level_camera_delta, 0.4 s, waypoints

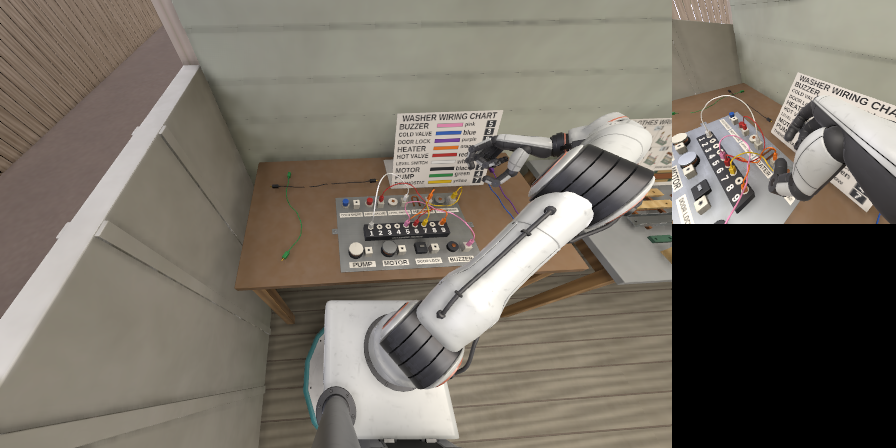R 463 533 546, -50 85 -19, -52 -12 85, 21, tips 24 37 154, 24 96 156, 9 62 105, -14 57 94, -30 55 84. Base. Head 0 56. Camera 751, 0 83 55, 100 0 0

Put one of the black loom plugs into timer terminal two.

R415437513513506498501t500500500i500500500m500500500r500500500l500500500 B500500500
